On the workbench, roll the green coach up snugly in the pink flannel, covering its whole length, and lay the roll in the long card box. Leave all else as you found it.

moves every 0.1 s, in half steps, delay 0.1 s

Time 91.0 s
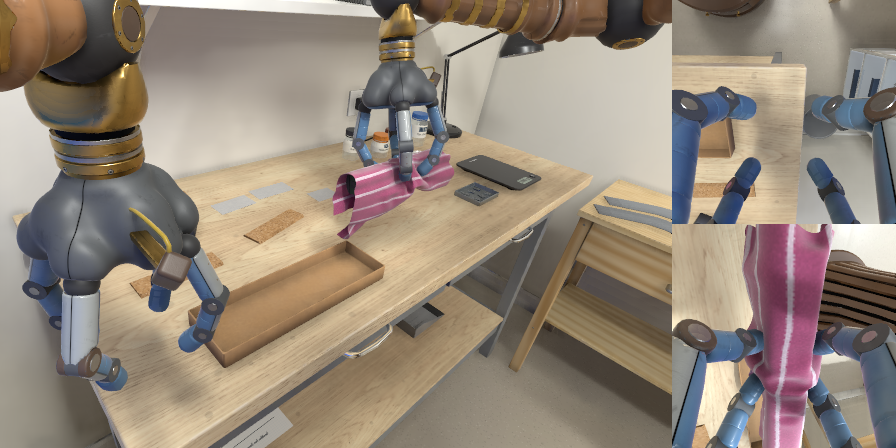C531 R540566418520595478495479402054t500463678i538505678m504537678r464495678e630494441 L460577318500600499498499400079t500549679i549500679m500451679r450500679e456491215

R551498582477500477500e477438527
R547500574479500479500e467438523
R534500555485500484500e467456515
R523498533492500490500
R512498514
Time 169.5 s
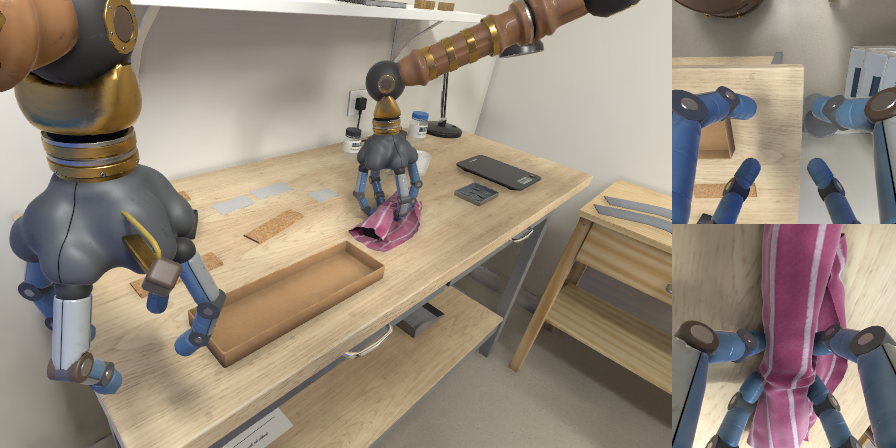C531 R544607452518598491532485406053t500464679i537506679m504537678r465495679e621484445 L460577317500600500496500400080t500550679i549500679m500450679r450500679e457491214

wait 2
R504498498504500508500
R508498498507500516500
R512496496511500524500
R514494494513500530500
R516494493515500533500e588502499
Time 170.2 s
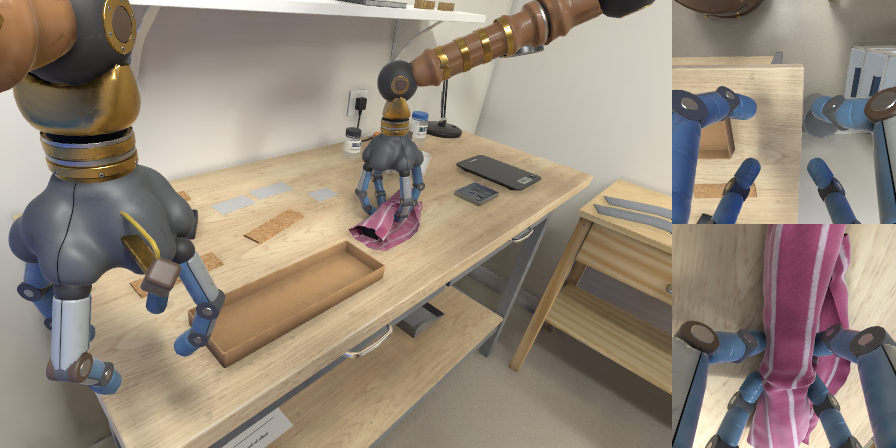C531 R545607452508600497533494406052t500465679i537507679m504536678r465494679e630483446 L460577317500600500496500400080t500550679i549500679m500450679r450500679e457491214

R516496493515500535500e590508491
R516498491515500535500
R516500491515500535500
R514500492513500536500
R516502491513500534500
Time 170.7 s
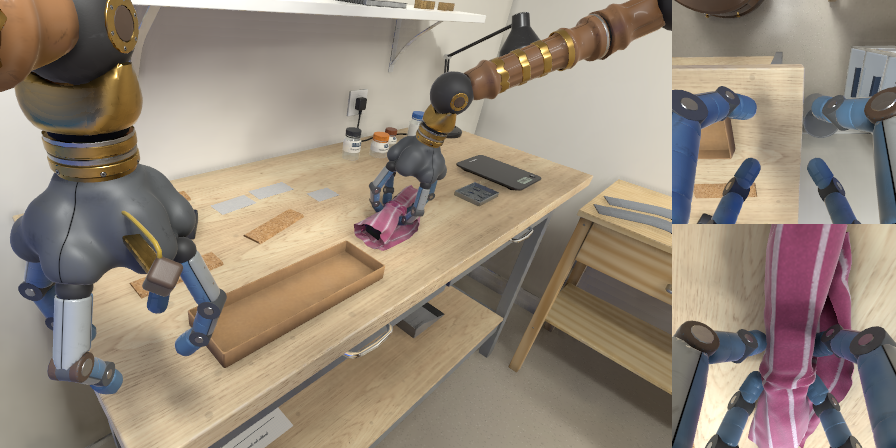C531 R547605451476596512531520407052t500465679i536507679m504536678r465494679e656487442 L460577317500600500496500400080t500550679i549500679m500450679r450500679e457491214

R516504493515500533500
R514504494513500532500
R510504494511500528500
R508504496509500522500
R506504496504500514500
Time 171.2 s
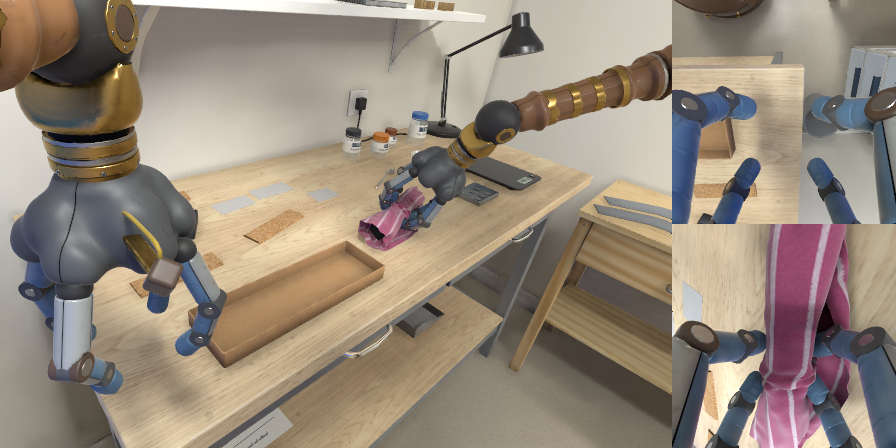C531 R550605450450583524523540411052t500465679i536507679m504536678r466494679e678500426 L460577317500600500496500400080t500550679i549500679m500450679r450500679e457491214

R504504498502500506500i486496495m496488496
R504502498498500498500t500506498i490496497m496492497r507506497
R506502498494500490500t500501499i497496499m496498499r501506499
R508500498492500486500t500495500i504496500m496504500r494506500
R510498496494500488500t500497500i503492500m495502500r496506500
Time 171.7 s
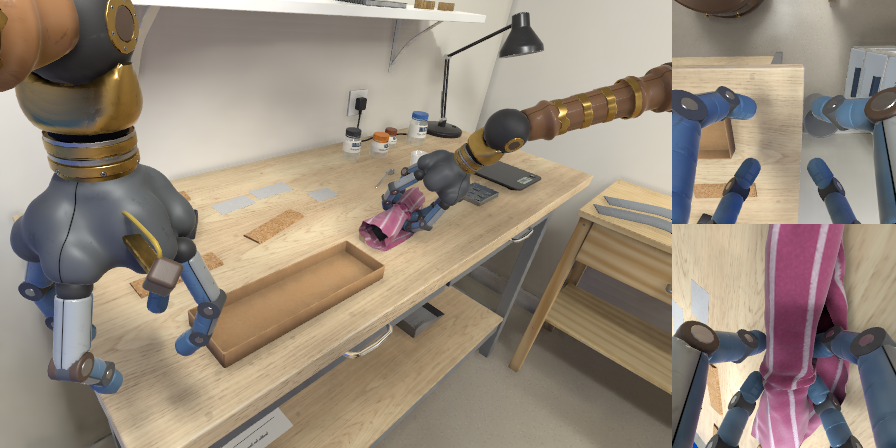C531 R550605449447581525522542412053t500464679i536508679m505537679r465495678e681501424 L460577317500600500496500400080t500550679i549500679m500450679r450500679e457491214

R512498496494500490500t500493500i507492500m495506500r492505500
R514496494494500490500t500496500i505493500m496504500r496503500e485480523
R514494494496500488500t500492500i509495500m497508500r492503500
R514494492496500488500t500497500i504500500m498506500r497500500
R514494492494500488500t500498500i503502500m500505500r498499500
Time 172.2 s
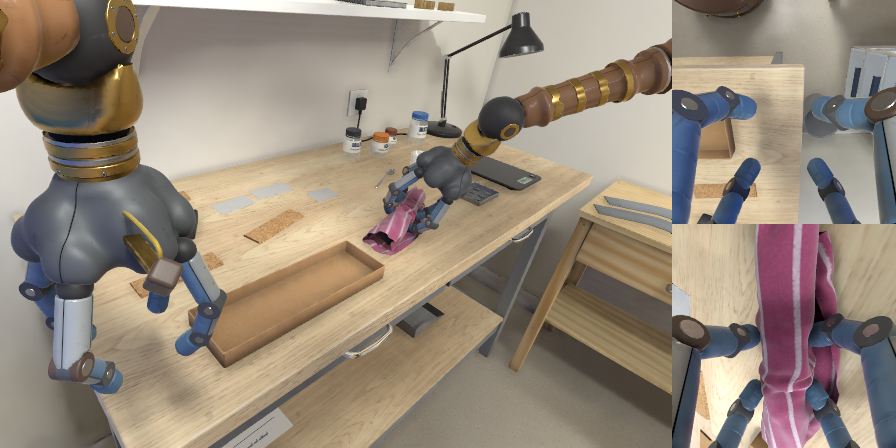C531 R554605448456588521526534410069t500455679i544497679m499544679r455501679e677495430 L460577317500600500496500400080t500550679i549500679m500450679r450500679e457491214

R514494492494500488500i500503500m501501500
R514494494496500490500r500499500
R514494494496500490500m502499500
R512494494496498490500
R510492496496498490500
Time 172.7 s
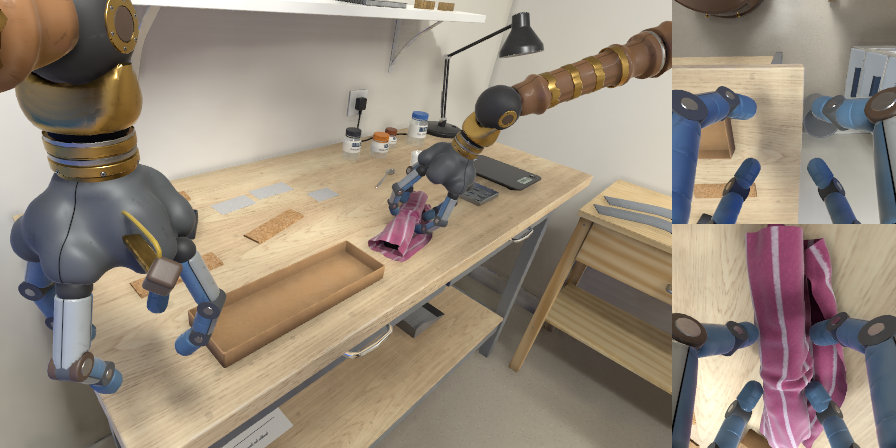C531 R557604446465592517529527408074t500453679i547500679m499547679r453500679e674489435 L460577317500600500496500400080t500550679i549500679m500450679r450500679e457491214

R508486496494500490500
R504478496494500488500
R500480500496500488500
R492486502496500488500
R484484507491500484500
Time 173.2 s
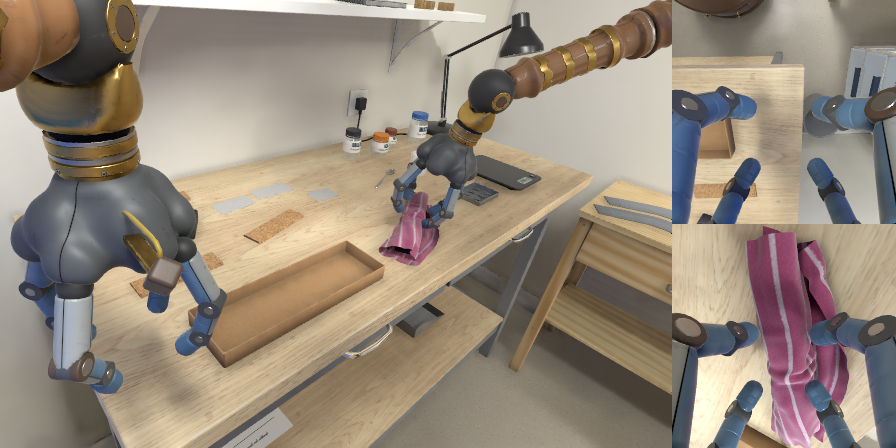C531 R559600445475596512531520407074t500453679i547500679m500546679r453500679e668482440 L460577317500600500496500400080t500550679i549500679m500450679r450500679e457491214

R478478509489500478500
R474474513487500474500m499500500
R474474511487500474500
R480478507491500480500
R488486502496500488500
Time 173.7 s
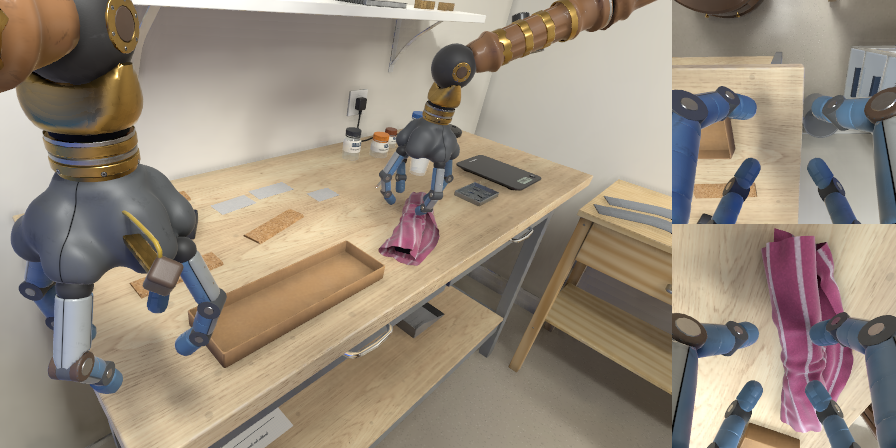C531 R554595448494600502534504406074t500453679i547500679m500547679r453500679e649474448 L460577317500600500496500400080t500550679i549500679m500450679r450500679e457491214

R498494500498500494500
R502498500
hold
R502498500
hold
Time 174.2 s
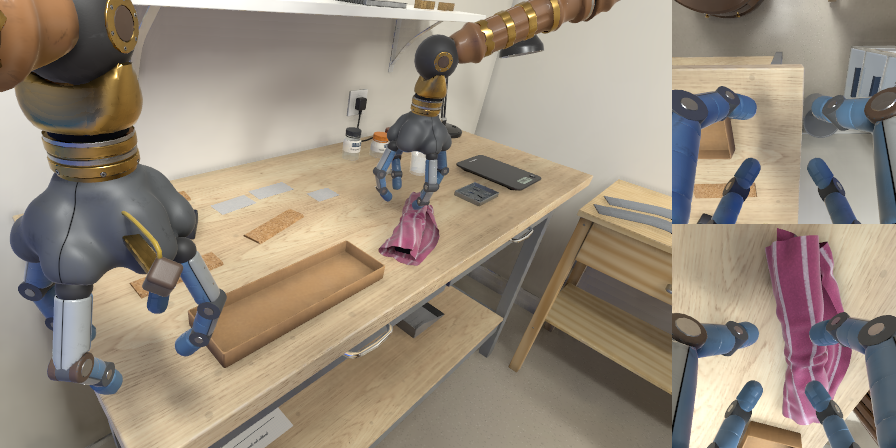C531 R552593448500600500534500406074t500453679i547500679m500546679r453500679e644472449 L460577317500600500496500400080t500550679i549500679m500450679r450500679e457491214

R502500496500498496500
R504504490498494492500
R505508482494488486500
R505510476491484480500
R505514472491484476500
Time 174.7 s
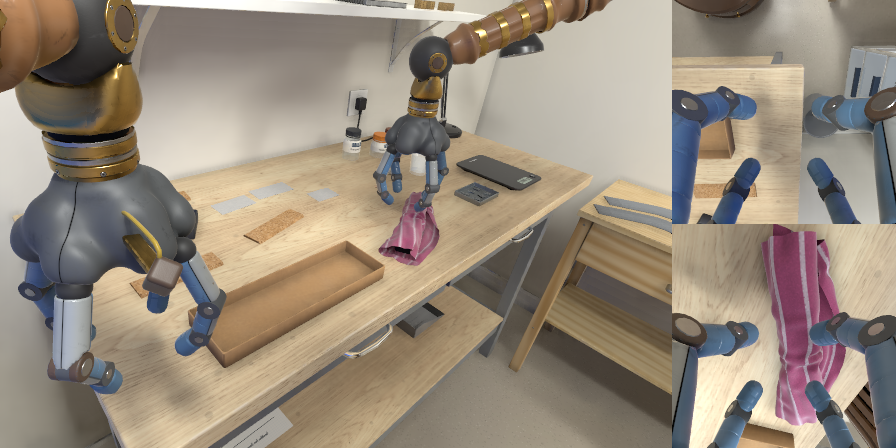C531 R553594446506600497538495408074t500453679i547500679m500546679r453500679e639472450 L460577317500600500496500400080t500550679i549500679m500450679r450500679e457491214

R505518474493486478500
R505526482495490484500
R504532490498494492500
R504536494
R504536498t500503500i498500500m500498500r503500500
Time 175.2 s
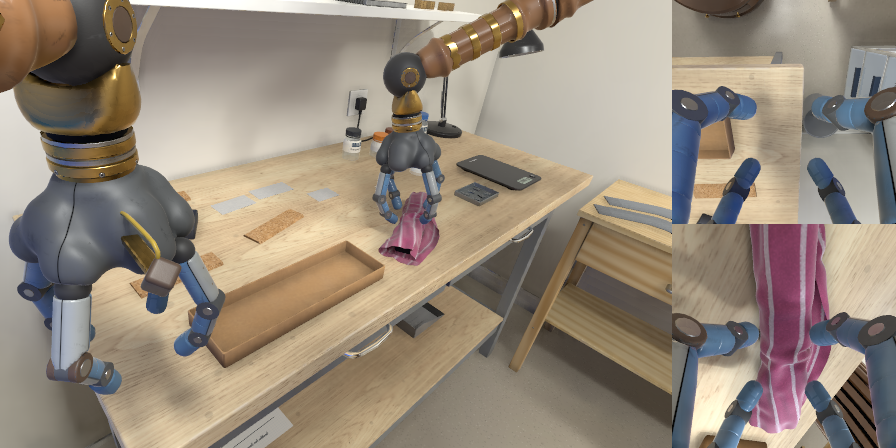C531 R554601441523597493547483413074t500453679i547500679m500546679r453500679e626476449 L460577317500600500496500400080t500550679i549500679m500450679r450500679e457491214

R504526500500500500500t500505500i495500500m500496500r505500500
R502514502t500505500m500496500r505500500
Rt500505500i495500500m500496500r505500500
R502500502t500505500i495500500m500495500r505500500
Rt500505500i495499500r505500500
